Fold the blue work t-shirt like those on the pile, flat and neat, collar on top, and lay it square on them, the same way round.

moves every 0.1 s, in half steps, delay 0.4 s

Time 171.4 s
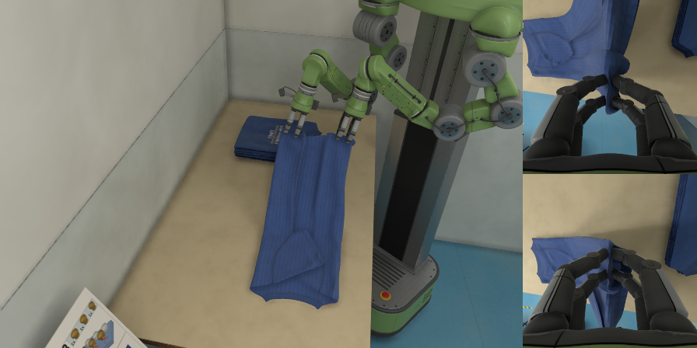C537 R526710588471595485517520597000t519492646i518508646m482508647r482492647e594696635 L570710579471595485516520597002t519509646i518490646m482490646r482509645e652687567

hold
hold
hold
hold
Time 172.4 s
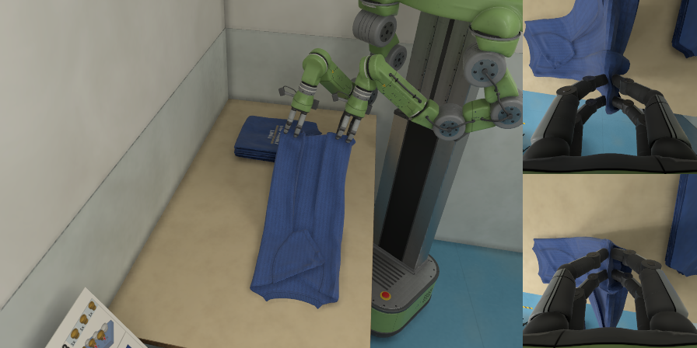C537 R526710588471594485516521596000t519492646i518508646m482508647r482492647e594696635 L570710579471595485516521597002t519509646i518490646m482490646r482509645e652687567

B546534500
B547536501
B544534501
B538529500
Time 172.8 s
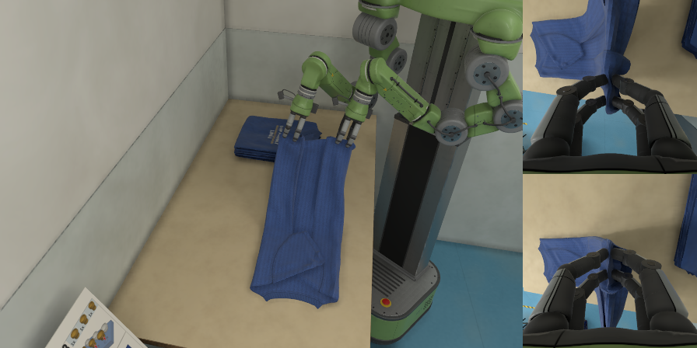C537 R524709577470594484516521596000t519492646i518508646m482508647r482492647e592696625 L568709568470594484516521596002t519509646i518490646m482490646r482509645e651688557

B529521500
B518513500
hold
hold
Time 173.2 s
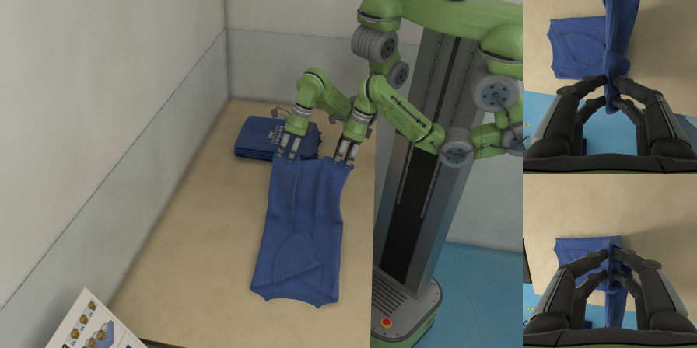C537 R518710547471595485516520597000t519492646i518508646m482508647r482492647e586696595 L562710538471595486516520597002t519509646i518490646m482490646r482509645e645688528

R501498508
hold
hold
hold
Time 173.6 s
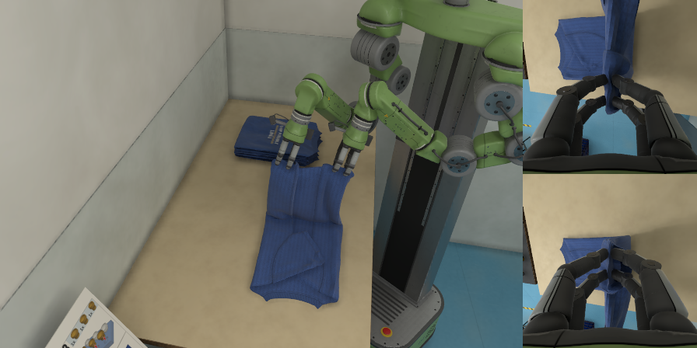C537 R517710542471594485516520597000t519492646i518508646m482508647r482492647e585696590 L561710534471594485516520597002t519509646i518490646m482490646r482509645e644688522

hold
hold
hold
hold
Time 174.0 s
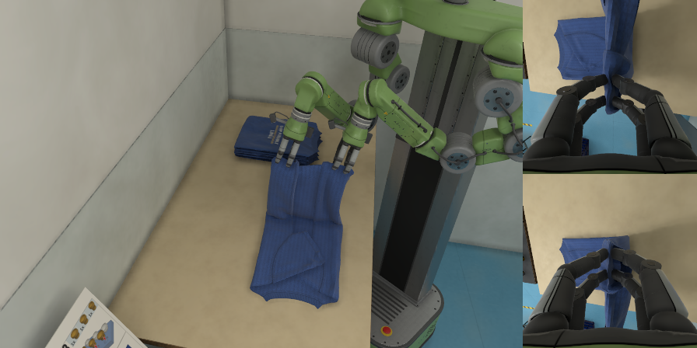C537 R517710543471594485516521596000t519492646i518508646m482508647r482492647e585696590 L561710535471594485516521597002t519509646i518490646m482490646r482509645e644688522

hold
hold
hold
hold
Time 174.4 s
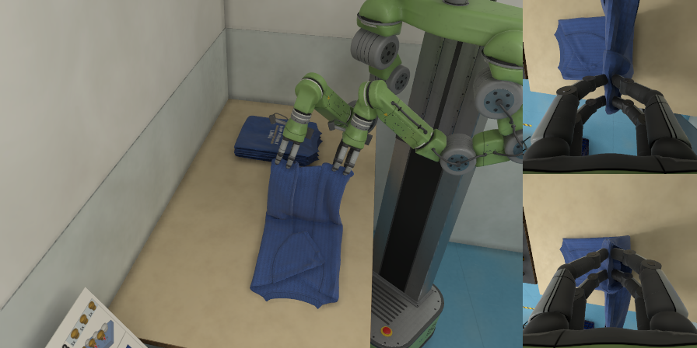C537 R517710543471594485516521596000t519492646i518508646m482508647r482492647e585696590 L561710534471594485516520597002t519509646i518490646m482490646r482509645e644688522

hold
hold
hold
hold
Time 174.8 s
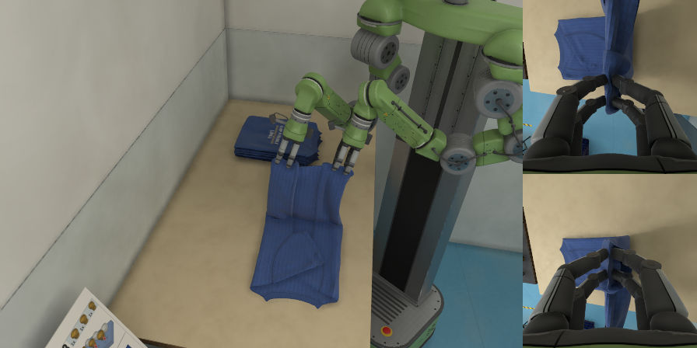C537 R517710542471594485516520597000t519492646i518508646m482508647r482492647e585696590 L561710534471594485516520597002t519509646i518490646m482490646r482509645e644688522

R499502494 L499502494
R496508486499500498500 L498508486499500498500
R496512480501500497500e492496491 L496512480
R493516475501500497500e488496488 L493516475500500496500
R493522468500500496500e483502486 L492522466500500496500
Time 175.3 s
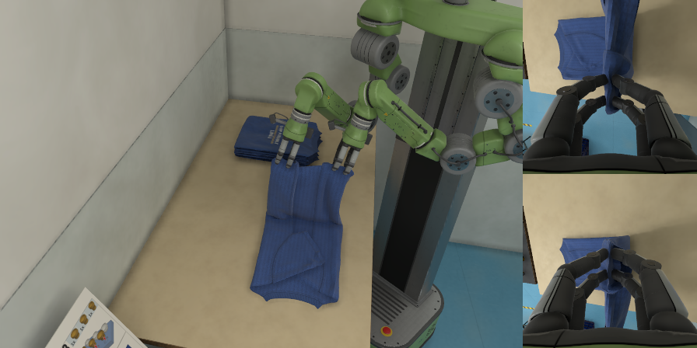C537 R517710543471594485516521596000t519492646i518508646m482508647r482492647e584696589 L561710534471594485516520597002t519509646i518490646m482490646r482509645e644688522

R491524465500500496500 L491526463500500496500
R491526463500498496500 L491526463500500496500
R491526463500498496500 L491526463500500496500
R491528465500500496500 L491528463500500496500
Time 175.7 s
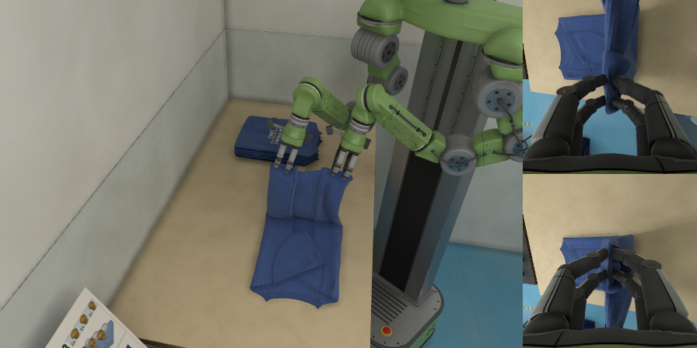C537 R515713538473595486517519597000t519492646i518508646m482508647r482492647e581696587 L560713529473595485516520597002t519509646i518490646m482490646r482509645e643689522

R491528465498500496500 L493528464500500496500
R493528464498500494500 L495528463499500494500
R494528466499500494500 L496530465499500494500
R495530467500500496500 L494530466500500496500
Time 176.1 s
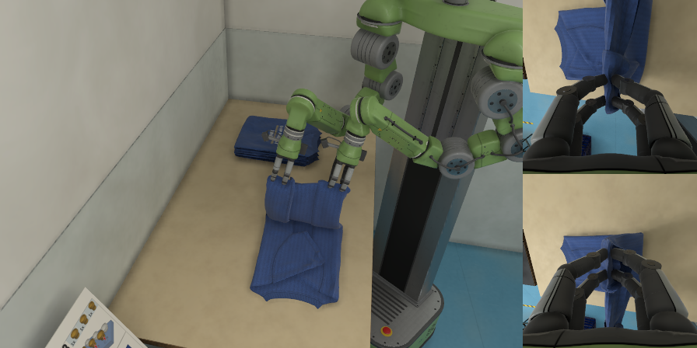C537 R513719530477596486517518597000t519492646i518508646m482508647r482492647e578697583 L557719522477596485517519597002t519509646i518490646m482490646r482509645e641690521

R497530467500500496500 L495530467500500496500
R497530467500498496500 L497532467500500496500
R495532467498498496500 L497532467500498496500
R495534467498500496500 L495534467500500496500
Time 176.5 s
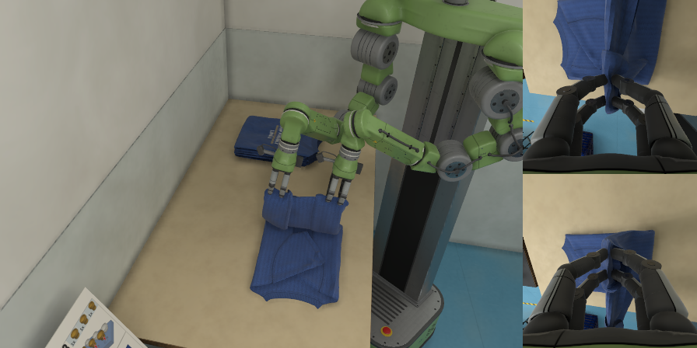C537 R511725522481597486518517597000t519492646i518508646m482508647r482492647e573699578 L555725513482597486518518597002t519509646i518490646m482490646r482509645e639692519

R495534467500500496500 L495534467500500496500
R496534469500500496500 L497534468500500496500
R497534468500500496500 L496534469
R496534469500500496500 L496536469500500496500
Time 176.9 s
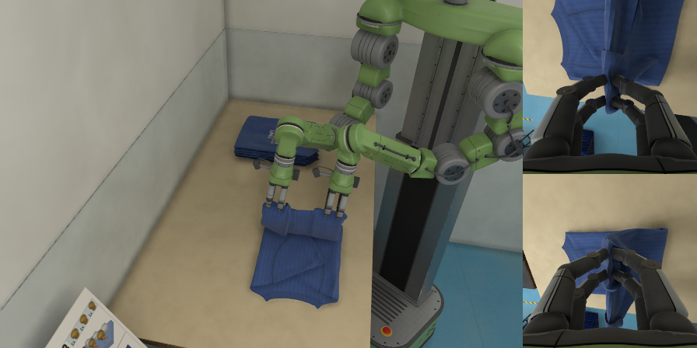C537 R510733515485598487518516597000t519492646i518508646m482508647r482492647e570701574 L554733506486598486518516597002t519509646i518490646m482490646r482509645e637694518

R496532469498500496500 L497534468
R496534469498498496500 L496534469500500496500
R496534471 L496536469
R496534471499500498500 L496534469499500498500
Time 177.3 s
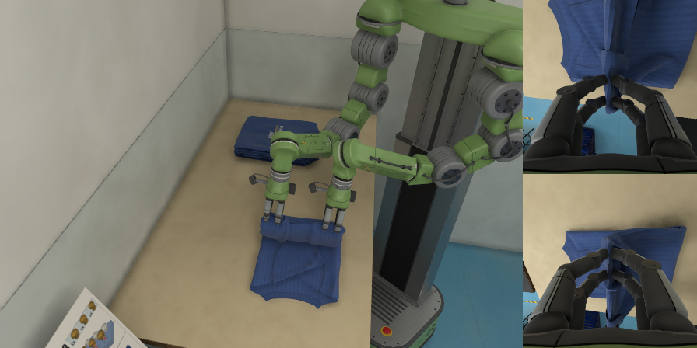C537 R508741508489599487519514597000t519492646i518508646m482508647r482492647e566702569 L552741499489599487519515597002t519509646i518490646m482490646r482509645e634696516

R496536471499500498500 L498536470499500498500
R496534471499500498500 L496536471499500498500
R496534471498500496500 L496536471499500498500
R496536471 L496534471501500497500
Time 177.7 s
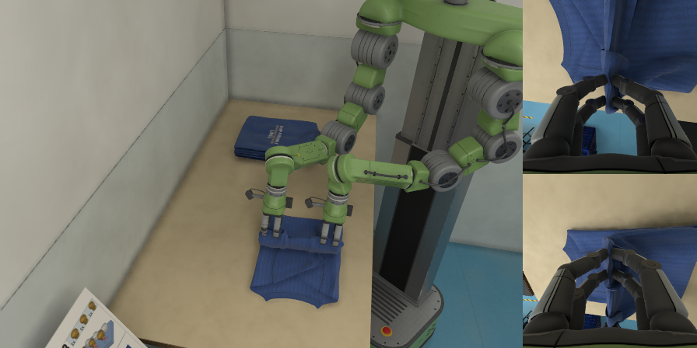C537 R507749501492599487519514597000t519492646i518508646m482508647r482492647e563702564 L551749492493599488519514597002t519509646i518490646m482490646r482509645e631697514

R495536472499500498500 L496536471501500497500
R496530476501500497500 L496532476499500498500
R498524479 L498526479
R500520485 L500518485499500498500
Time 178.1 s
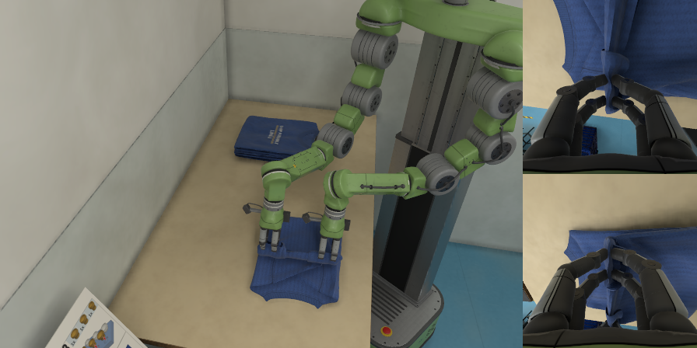C537 R506757494495599488519513597000t519492646i518508647m482508647r482492647e560701560 L550757485495599487519513597002t519509646i518490646m482490646r482509645e628699512

R501512491 L502514490
R501504497 L500506496
hold
R501500502499500498500
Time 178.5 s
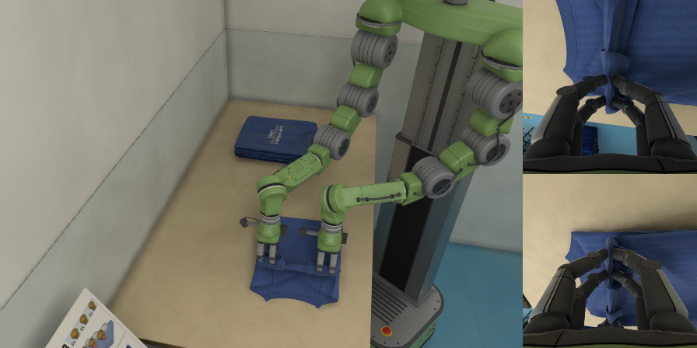C537 R504765488497599488519512597000t519492646i518508647m482508647r482492647e556699555 L548765479497599488519513597002t519509646i518490646m482490646r482509645e624700510

hold
hold
hold
R503498501
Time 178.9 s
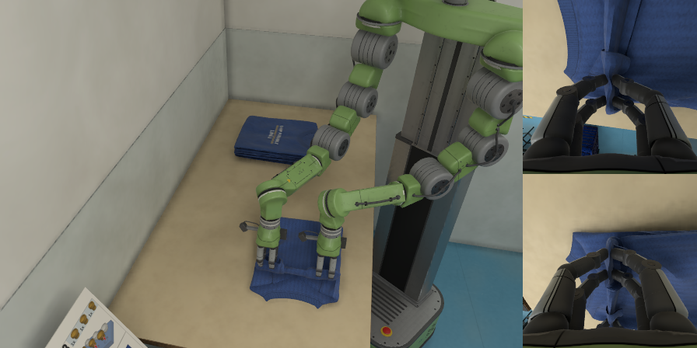C537 R504767487497599488519512597000t519492646i518508647m482508647r482492647e556699553 L548767478498599488520513597002t519509646i518490646m482490646r482509645e623700509

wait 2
R500502496 L500502496
R500506489 L500506489
R499506487 L499508487
R499506487 L499506487
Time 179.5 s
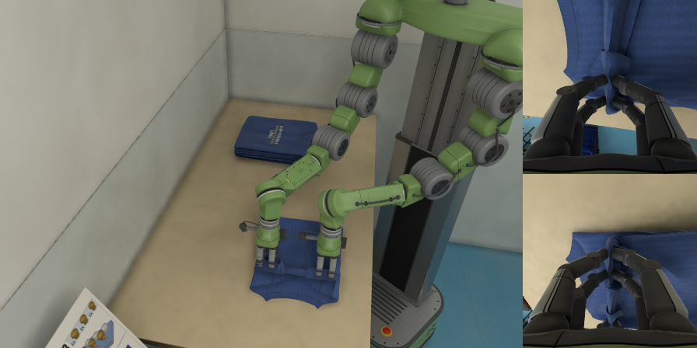C537 R504767487498599488520512597000t519492646i518508647m482508647r482492647e555698553 L548767478498599488520513597002t519509646i518490646m482490646r482509645e623700509

L501504491
R502500499
hold
hold
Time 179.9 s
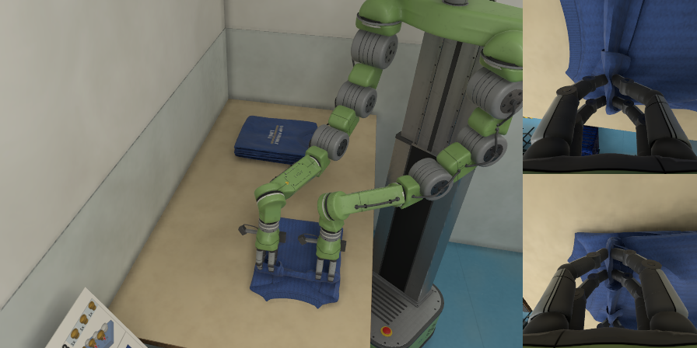C537 R504768485498599488520512597000t519492646i518508647m482508647r482492647e554697552 L548768476498599488520513597002t519509646i518490646m482490646r482509645e623700508

hold
R501498497i500463475m500461474r500537475 L501498497i500535477m500534478
R500496496t500514491i500475485m500474484r500524484 L500498496t500486492i500524486m500523487r500479488
R499496494t500493498i500501496m500501496r500498496 L500496496t500507499i500499498m500498498r500503499
